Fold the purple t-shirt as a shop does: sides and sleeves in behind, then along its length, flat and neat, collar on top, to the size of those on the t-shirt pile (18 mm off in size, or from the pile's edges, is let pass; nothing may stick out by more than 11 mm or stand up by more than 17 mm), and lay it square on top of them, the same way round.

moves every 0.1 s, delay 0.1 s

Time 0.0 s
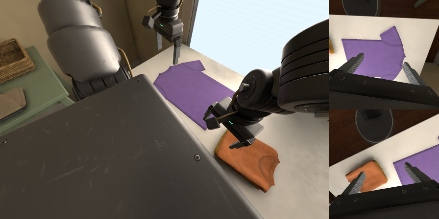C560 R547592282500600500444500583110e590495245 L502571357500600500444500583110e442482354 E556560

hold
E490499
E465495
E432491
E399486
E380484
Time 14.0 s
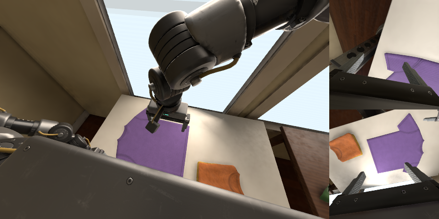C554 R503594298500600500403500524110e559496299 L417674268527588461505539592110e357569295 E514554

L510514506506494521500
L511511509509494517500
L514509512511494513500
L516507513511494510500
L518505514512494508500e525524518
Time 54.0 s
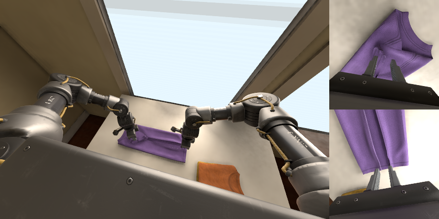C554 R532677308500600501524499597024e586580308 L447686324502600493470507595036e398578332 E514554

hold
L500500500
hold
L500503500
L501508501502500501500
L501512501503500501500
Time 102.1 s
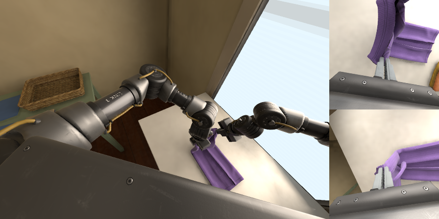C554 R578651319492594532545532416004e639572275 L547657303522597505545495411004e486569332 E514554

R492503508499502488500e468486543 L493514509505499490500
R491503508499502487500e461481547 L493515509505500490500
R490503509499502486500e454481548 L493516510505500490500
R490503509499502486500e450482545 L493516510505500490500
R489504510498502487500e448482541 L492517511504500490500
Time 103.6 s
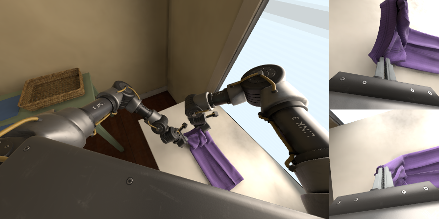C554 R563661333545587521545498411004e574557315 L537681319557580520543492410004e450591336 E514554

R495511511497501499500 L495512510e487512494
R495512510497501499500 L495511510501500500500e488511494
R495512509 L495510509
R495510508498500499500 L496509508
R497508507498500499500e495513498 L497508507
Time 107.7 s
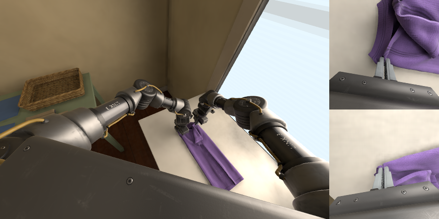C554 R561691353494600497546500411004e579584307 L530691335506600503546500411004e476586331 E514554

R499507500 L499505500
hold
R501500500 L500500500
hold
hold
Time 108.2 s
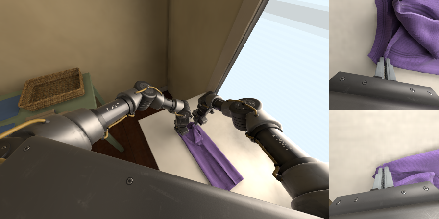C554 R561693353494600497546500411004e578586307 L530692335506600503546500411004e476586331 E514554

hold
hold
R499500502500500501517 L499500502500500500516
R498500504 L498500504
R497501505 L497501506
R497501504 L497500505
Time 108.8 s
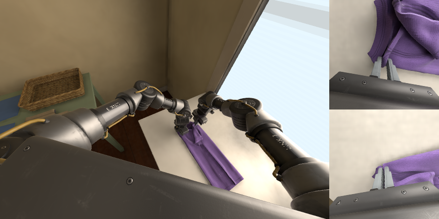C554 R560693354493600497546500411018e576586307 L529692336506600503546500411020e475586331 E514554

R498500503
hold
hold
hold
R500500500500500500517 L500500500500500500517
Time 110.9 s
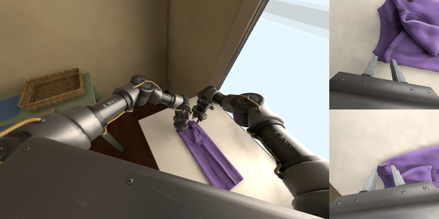C554 R560683356494600497546500411038e580579309 L528684338506600503547500412037e473581334 E514554

R511479491500498500500 L500481494500498500500
R514481489 L501483491
R515484489 L501484490
R514487489 L500487490500499500500
R512490491500499501500 L500489492
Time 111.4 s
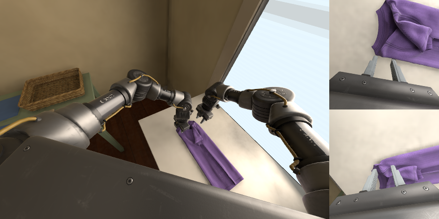C554 R566675352495600497548500412038e594572308 L528676334506600503548500413037e472576337 E514554

R508494494 L500494495
L500497498
hold
hold
L499500500
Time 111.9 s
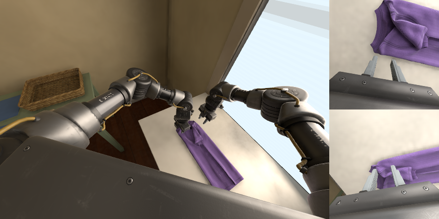C554 R568673350494600497548501413038e597571307 L528675333506600503549500413037e471575337 E514554

hold
R500500499500499500495 L499500500500499500505
R500500498500496499500 L498500501500498500500
R500500496500493499495 L496500502499496500500
R500500494500490499495 L494499503499494500500
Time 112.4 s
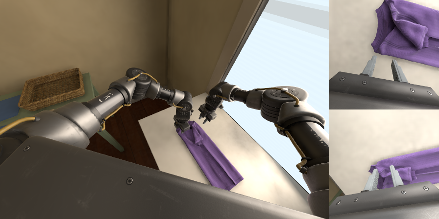C554 R568674349495600497552500415032e597571307 L527675333506600503551500414042e471576337 E514554

R500500493500489500500 L493499503499493500500
R500500493501487500500 L492499503500492500500
R500500493501486500500 L492499503500492501500
R500501491501485499500 L491499504500491501503
R500501491501484499500 L491498505499491500500
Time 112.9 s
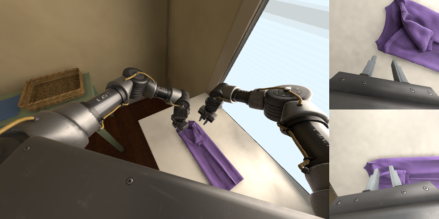C554 R568674346496600497569501428028e599569307 L524674335504600503562500421045e467576338 E514554

R500502491501483499503 L489499505499490500495
R500502491501483500500 L489498506499489500500
R499502490500482500500 L489499505500489501500
R500502490501481499495 L489498506500489501500
R499502490501481499500 L488499505499489501500
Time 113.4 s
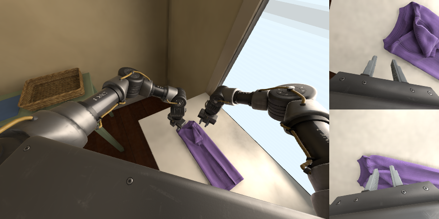C554 R568675342498600497587501450031e601567306 L519673337503600503574499433040e463576340 E514554

R499503490501481499500 L487498506499488500500
R498503490501480499500 L488499505499488500500
R498504490501480499500 L488498506500488500500
R498504490501480500500e504501498 L488499506499488501500
R499504490501480500500e504502498 L488498506499488501500
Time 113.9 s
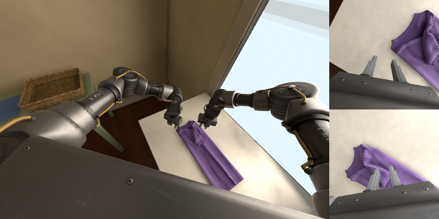C554 R567676337500600499598500480026e602566306 L513673340503600502586499449040e457577341 E514554

R499504490501481500500e504502498 L488499506499488501500
R499504490500482499500e504504497 L488498506500488500500
R498505490500483500500e505509496 L488499506500488500500
R498506491500484500500 L488498506499489500500
R498507491500485500500 L489498505499489501500
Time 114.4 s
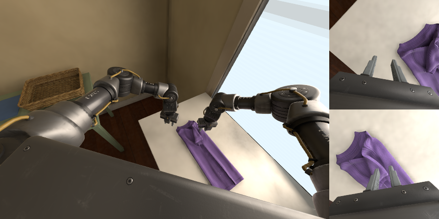C554 R567678333500600500600500510026e604569305 L508672343502600502594499466040e452577342 E514554

R498507492500485500500 L489498505499489501500
R497507492500486500500e501506498 L489499505499490501500
R498507492500486500500e503510496 L490499505499490500500
R497507492500487500500e503510496 L490499505500491500500
R498507493500488500500 L491499504500491500500
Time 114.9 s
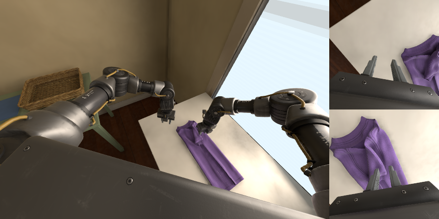C554 R566682329500600500595500532026e604572304 L502671346501600500598499483040e447577342 E514554

R498507494500489500500 L492499504500492500500
R498507494500490500500 L492499504499492500500
R498506495500491500500 L493499504499493501500
R498505496500492500500e500506498 L494499503500495501500
R499503497500495500500 L497499501500497500500
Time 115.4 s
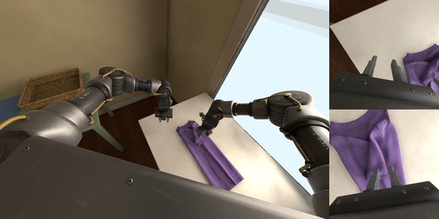C554 R565685326501600500588500547026e604574304 L499671347500600500600500494040e444577342 E514554

hold
hold
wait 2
R500502500
R500505501
R500508501
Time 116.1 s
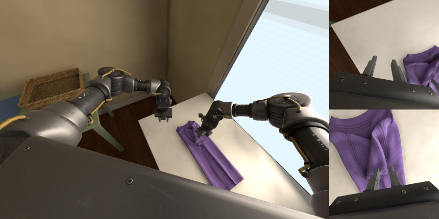C554 R565686326501600500587500549026e603575303 L499671347500600500600500495040e443577342 E514554

R500509501
R500510501
R500510501500500501500
R501509501
R501507500
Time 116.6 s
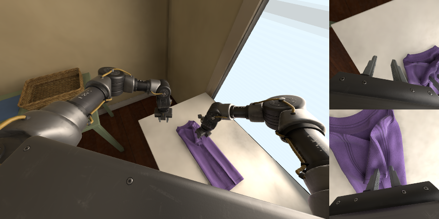C554 R565690327500600500587500549026e602578303 L499671347500600500600500495040e444577342 E514554

R500505500
hold
R500500500
hold
hold
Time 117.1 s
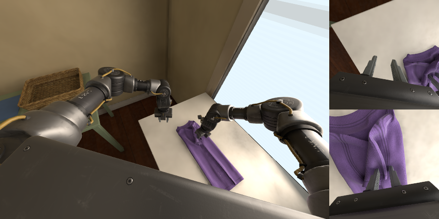C554 R565691327500600500587500549026e602579302 L499671347500600500600500495040e443577342 E514554

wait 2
R501500500500500500497
R502500501
R503500501
R503500502500500500497
R504500502
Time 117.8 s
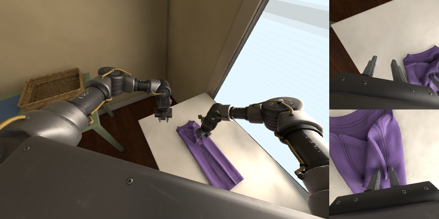C554 R565691327500600500587501549020e602579302 L499671347500600500600500495040e443577342 E514554

R503500502500500500497
R503500501
R502500501500500500497
hold
R500500500500500500497
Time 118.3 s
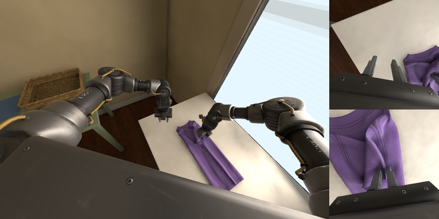C554 R567691328499600500587501549014e603579302 L499671347500600500600500495040e443577342 E514554

hold
R500500500500500500497
hold
R500500500500500500497
hold
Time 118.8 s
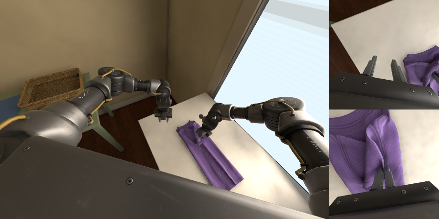C554 R567691328499600499587501549002e603579302 L499671347500600500600500495040e444577342 E514554

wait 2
R499498499
R498495499501502500500
R497492499501504499500
R496491500500505499500
R495490500500505500500
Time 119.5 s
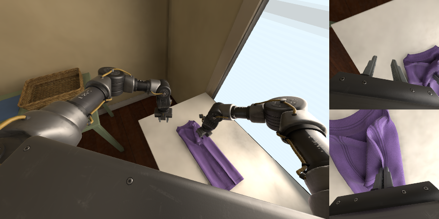C554 R566689328500600500589500545002e603578302 L499671347500600500600500495040e443577342 E514554

R495489500500505500500
R497489499500505500500
R497489499500504500500
R497491499500504500500
R497493500500503500500
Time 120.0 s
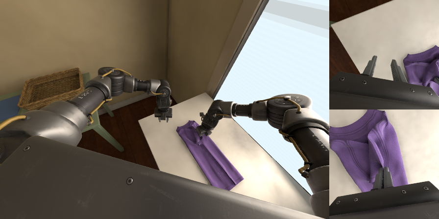C554 R564684327500600500592500539002e604575303 L499671347500600500600500495040e443577342 E514554

R498496500500502500500
R499498499500501500500
hold
hold
hold
hold
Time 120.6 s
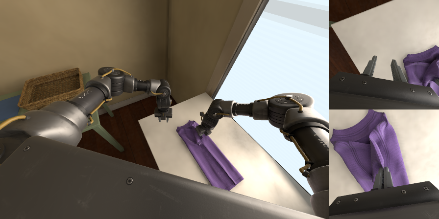C554 R563683327500600501593500537002e604575303 L499671347500600500600500495040e443577342 E514554

R498499500500503500500
R495498500500506499500
R493496500500508499500
R492496500500509498500
R491496500500510498500
R490497500500511498500
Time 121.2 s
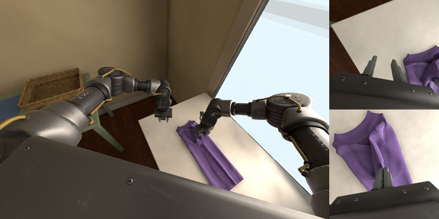C554 R561682327502600500596498527002e602575304 L499671347500600500600500495040e443577342 E514554

R490498500500513498500
R489498500500513498500
R488498499500514498500
R489499499500514498500
R489500499500514497500
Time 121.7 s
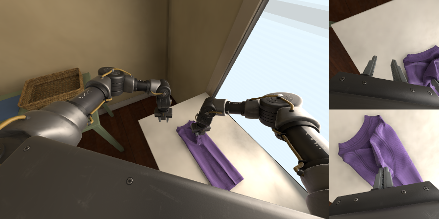C554 R556681327505600500600495506002e597577305 L499671347500600500600500495040e443577342 E514554

R488501499500514497500
R488502499499515497500
R488504499499515497500
R488505499499515497500
R488505498500514497500
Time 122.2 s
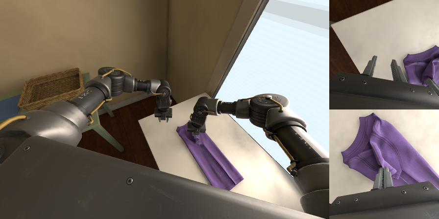C554 R551682327509600497598490482002e589580307 L499671347500600500600500495040e444577342 E514554

R489506498500513497500
R490507498500513497500
R491508498499512497500
R490509497499510497500 L500500500
R491509498499509497500
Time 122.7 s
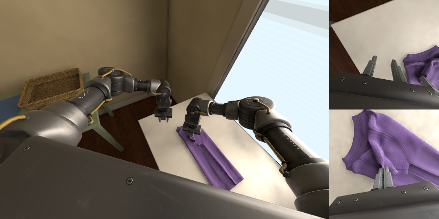C554 R546685326513599494591486462002e581585307 L499671347500600500600500495040e444577342 E514554

R492509498500508497500
R494509498500507497500
R494509498499506498500
hold
hold
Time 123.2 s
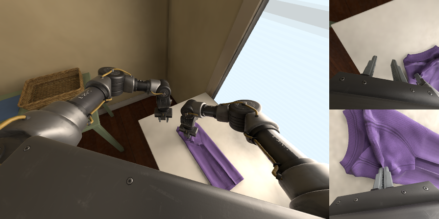C554 R542689325516598491586481452002e574588306 L499671347500600500600500495040e444577342 E514554

hold
hold
hold
R500501500501500501513
R499501500502500502500
R499500500502500502500
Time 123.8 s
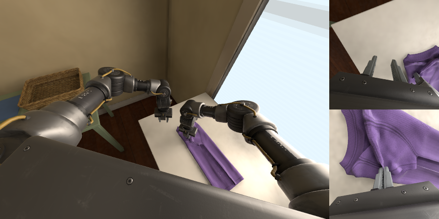C554 R542690325515598491586483451011e576588306 L499671347500600500600500495040e444577342 E514554

R498499500502500502500
R498499501502500503500
R497500501502500503500
R495500503502500504500
R492499504503500505500
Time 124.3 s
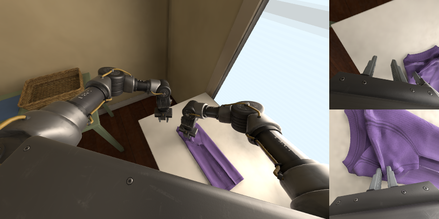C554 R541690326511599495586488451015e579588306 L499671347500600500600500495040e443577342 E514554

R490499505503500506500
R489499506503500506500
R490499506503500505500
R492497505503500505500e507496500
R496495502502498504500
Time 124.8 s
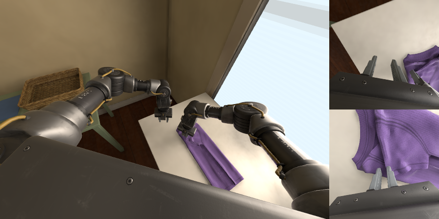C554 R536689328502600499587498450015e581588305 L499671347500600500600500495040e443577342 E514554

R499493501501497502500
R500490499500496501500
R500485499500496500500
R501481499500495500500
R502478498500495500500
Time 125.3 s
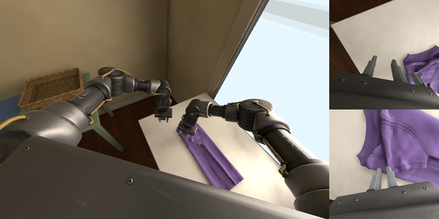C554 R536684328500600500590500456015e584584306 L499671347500600500600500495040e444577342 E514554

R504475497500495500500
R505475496500496500500
R503482497500497500500
hold
hold
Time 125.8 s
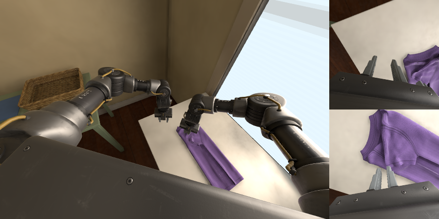C554 R537675327500600501592500461015e588579308 L499671347500600500600500495040e443577342 E514554

hold
hold
hold
R506500506499503500525 L501500498500503500500
R511500513499507500500 L502500496501507500500
R517500519499511500500 L504500495501511500500
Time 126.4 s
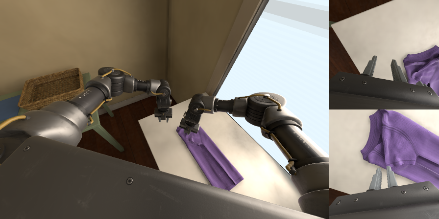C554 R539675328500600500591500459024e589578308 L499671347500600500600500493040e444577342 E514554

R519500521499513501500 L506500494501514500500
R521500523498514501500 L508501493501515499500
R521500524498515501500 L510501492501517499500
R520500523498516500500 L511502493501517499500
R519500522498517500500 L512502493501518499500
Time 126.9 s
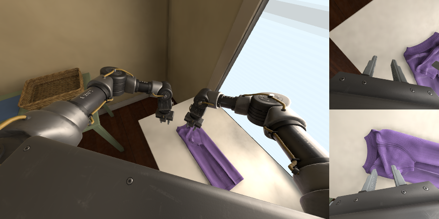C554 R547675338499600497580499441040e590578307 L502671344501600501595499470040e447577342 E514554

R517500521498518500500 L514503492501519499500
R515501519498518501500 L516503492501520499500
R513502517498515500500 L518504492501520499500
R512503515499511500500 L519506492500520499500e517498498
R509505514499508500500 L521508492500519498500
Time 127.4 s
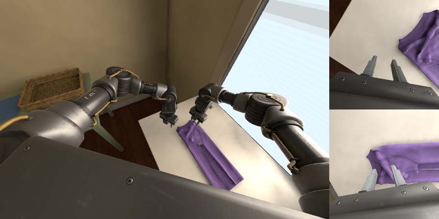C554 R555675348497600494562497421040e587578308 L509673341503600502581499442040e453577341 E514554

R509507512499507500500 L522510493500519498500
R508509511499507499500 L524511494500518498500
R506509509499507499500 L525512495500517498500
R505509507499507500500 L525512495500516498500
R503508505500506500500 L523511496500515498500
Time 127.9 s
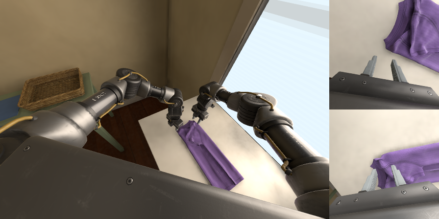C554 R559679353497600492552495415040e580581309 L520678338506600500561496421040e464578338 E514554

R502508504500505500500 L521510496500513499500
R501507503500504499500 L519508497500510499500
L512506498500507499500
R500502500
hold
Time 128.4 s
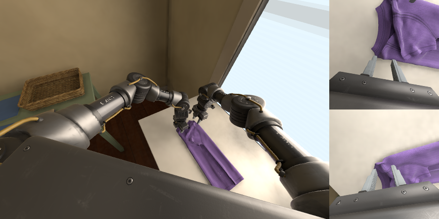C554 R559682354496600492546495411040e575583308 L528682337508600499546495411040e471580336 E514554

hold
hold
R500500500 L500500499
R500503500 L500503499
R500507500 L500507499
R500512499 L500511500
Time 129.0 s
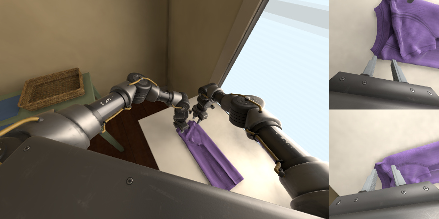C554 R559683354497600492546495411040e574584308 L528683336508600499546495411040e471581335 E514554

R500514499 L500513500
R500515499 L500514500501500500500
R500515499 L501515499
R500515500500500501500 L501515499501499500500
R500514500 L500514500
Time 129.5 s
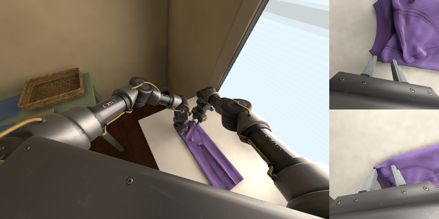C554 R560689354496600492546495411040e564589306 L529689336508600499546496411040e473585333 E514554

R500513500 L500513500
R500511500 L500511500
R500508500
hold
hold
